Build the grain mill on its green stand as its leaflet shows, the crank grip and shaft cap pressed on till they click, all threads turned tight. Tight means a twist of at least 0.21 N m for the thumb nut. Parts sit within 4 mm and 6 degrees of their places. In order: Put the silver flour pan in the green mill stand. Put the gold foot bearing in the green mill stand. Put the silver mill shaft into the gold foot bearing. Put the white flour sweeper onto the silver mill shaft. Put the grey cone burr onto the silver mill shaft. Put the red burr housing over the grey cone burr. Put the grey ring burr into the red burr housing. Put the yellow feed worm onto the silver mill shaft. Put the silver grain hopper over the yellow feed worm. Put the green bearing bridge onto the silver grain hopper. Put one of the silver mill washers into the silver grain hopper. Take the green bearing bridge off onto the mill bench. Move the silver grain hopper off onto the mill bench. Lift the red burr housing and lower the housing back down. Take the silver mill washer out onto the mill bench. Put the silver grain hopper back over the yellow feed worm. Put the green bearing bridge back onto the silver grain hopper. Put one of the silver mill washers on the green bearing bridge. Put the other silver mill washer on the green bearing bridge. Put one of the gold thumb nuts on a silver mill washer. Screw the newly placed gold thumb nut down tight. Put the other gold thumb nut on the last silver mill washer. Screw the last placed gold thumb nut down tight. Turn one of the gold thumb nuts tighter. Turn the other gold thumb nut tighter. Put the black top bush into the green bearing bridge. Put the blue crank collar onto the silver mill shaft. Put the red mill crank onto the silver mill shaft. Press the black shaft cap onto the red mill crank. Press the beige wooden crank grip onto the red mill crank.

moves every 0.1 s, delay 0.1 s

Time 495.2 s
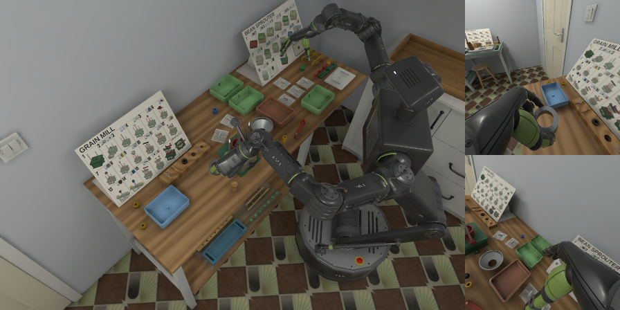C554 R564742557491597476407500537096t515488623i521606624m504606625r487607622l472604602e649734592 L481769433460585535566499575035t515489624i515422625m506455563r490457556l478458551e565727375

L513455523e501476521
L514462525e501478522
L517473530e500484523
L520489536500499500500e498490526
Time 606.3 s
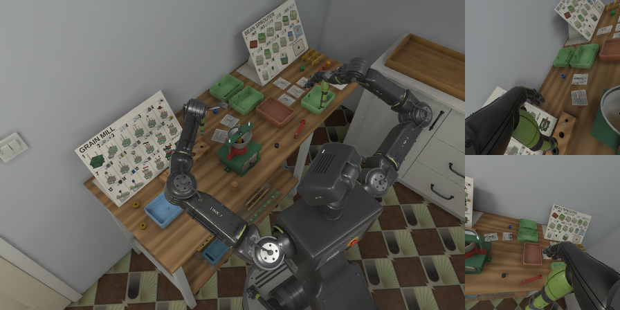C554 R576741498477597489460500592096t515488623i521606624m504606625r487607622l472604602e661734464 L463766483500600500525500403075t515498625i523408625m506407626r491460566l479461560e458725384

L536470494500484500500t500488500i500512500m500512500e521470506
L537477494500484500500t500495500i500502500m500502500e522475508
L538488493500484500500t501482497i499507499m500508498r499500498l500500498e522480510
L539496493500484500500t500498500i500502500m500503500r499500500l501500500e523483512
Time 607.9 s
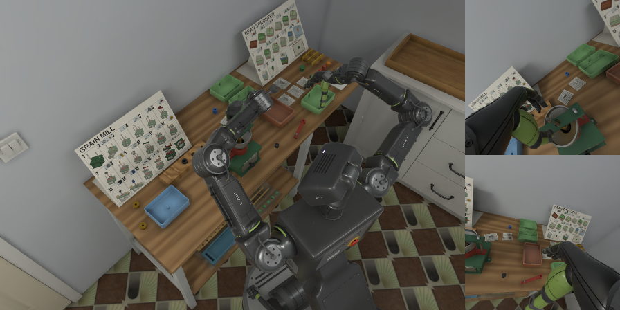C554 R576741498477597489460500592096t515488623i521606624m504606625r487607622l472604602e661734464 L503759478500600500574500433046t514484624i524423625m506423625r490460566l478461559e481705395

L499523498
L500522498e499506504
L500518499
L500514498
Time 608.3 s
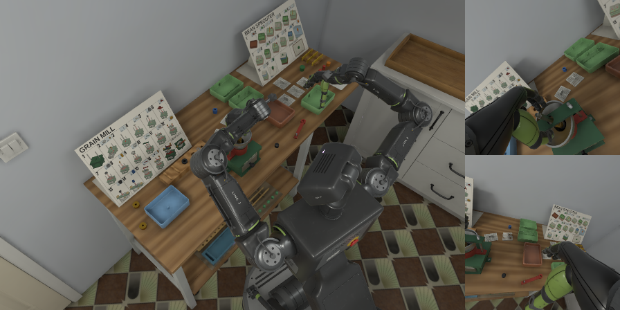C554 R576741498477597489460500592096t515488623i521606624m504606625r487607622l472604602e661734464 L503769478501600499575499433046t514484624i524423625m506423625r490460566l478461559e479709396

L500510498
L499506499
L499503499
hold
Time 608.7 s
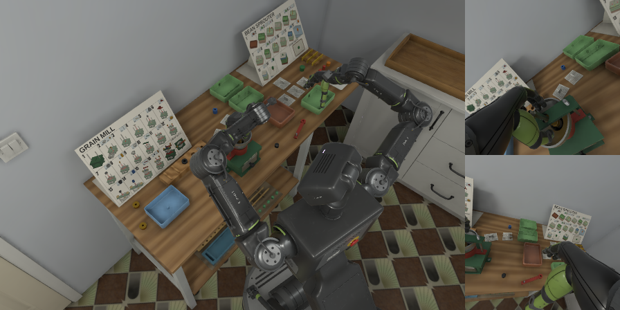C554 R576741498477597489460500592096t515488623i521606624m504606625r487607622l472604602e661734464 L503773478501600499575499433046t514484624i524423625m506423625r490460566l478461559e479711397

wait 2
Lt501494500i500505500m500505500
hold
Lt500494500i500505500m500505500
Lt500495500i500505500m500505500
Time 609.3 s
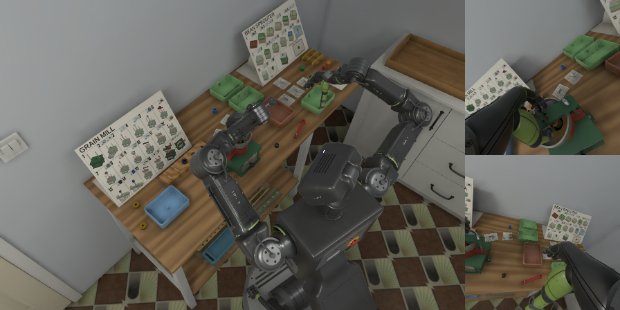C554 R576741498477597489460500592096t515488623i521606624m504606625r487607622l472604602e661734464 L503774478501600499575499433038t515480624i524427625m506427625r490460566l478461559e479711398

Lt500496500i500505500m500505500
Lt500496500i500505500m500505500
Lt500496500i500505500m500505500
Lt500495500i500505500m500505500
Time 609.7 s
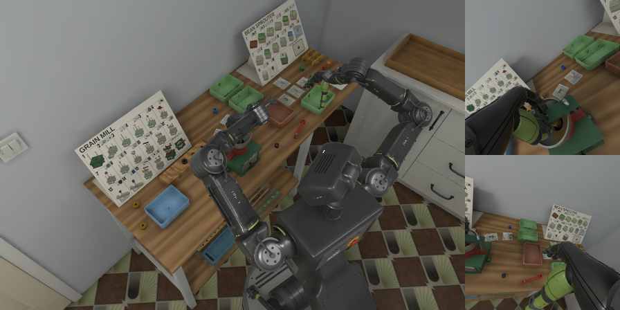C554 R576741498477597489460500592096t515488623i521606624m504606625r487607622l472604602e661734464 L503774478501600499575499433028t515475625i524432625m506432625r490460566l478461559e479711398

Lt500496499i500502499m500502499
Lt501488497i499505499m500504498r500500498l501500498
Lt502481494i499508497m500508496r500500497
Lt502480493i498509497m500509496r500500497l501500497
Lt502479494i498511497m500511496r500500497
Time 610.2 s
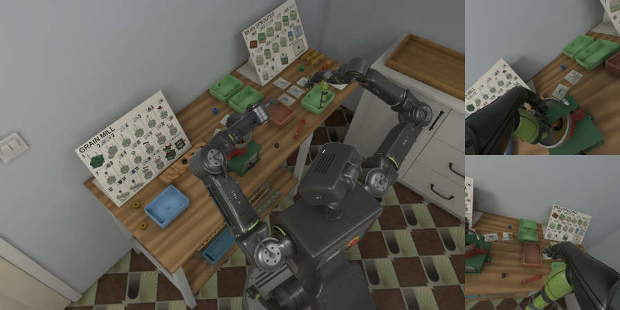C554 R576741498477597489460500592096t515488623i521606624m504606625r487607622l472604602e661734464 L503774478501600499575499433023t515473624i524434626m506434625r490460564l479461558e479711398

Lr500500497l501500497
Li499511497r500500497
Lr500500497l500500498
Lm499510496r500499497l500500498
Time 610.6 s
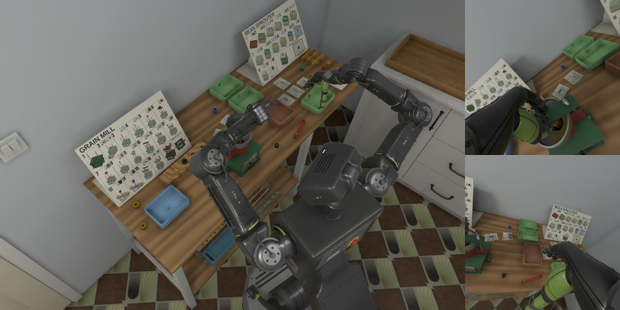C554 R576741498477597489460500592096t515488623i521606624m504606625r487607622l472604602e661734464 L503774478501600499574499433023t515472624i523435625m506435625r490460561l479461555e479711398

L500497498
L500495498r500499498l500499498
L500491499
L500488499
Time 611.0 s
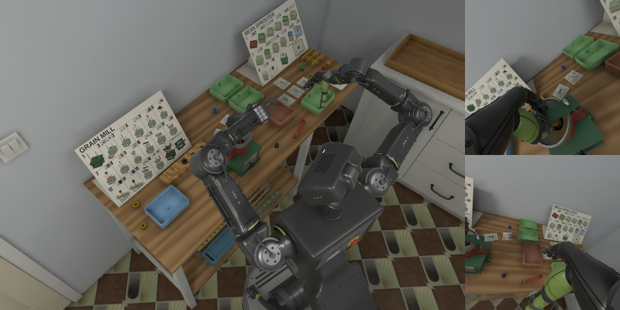C554 R576741498477597489460500592096t515488623i521606624m504606625r487607622l472604602e661734464 L503773478501600499575499433023t515472624i524435625m506435625r490459557l479460552e479711397

L500486498r500499499l500499499
L500484498
L500480499
L499477499r499499499l500499500e505490496
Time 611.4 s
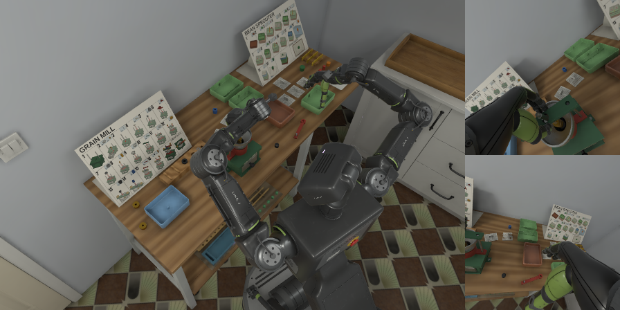C554 R576741498477597489460500592096t515488623i521606624m504606625r487607622l472604602e661734464 L503767478501600499575499433023t515472624i524435625m506435625r490458556l478459551e479709396

L497474497
L493471493
L484473488
L473478481
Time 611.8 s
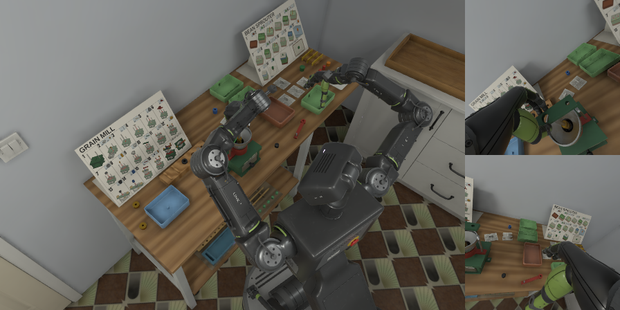C554 R576741498477597489460500592096t515488623i521606624m504606625r487607622l472604602e661734464 L501755477500600500575499433023t515472624i524435625m506435625r490457556l478458551e480705393

L464483476
L458489472e474498468
L457496471e474501466
L458501472e474506467
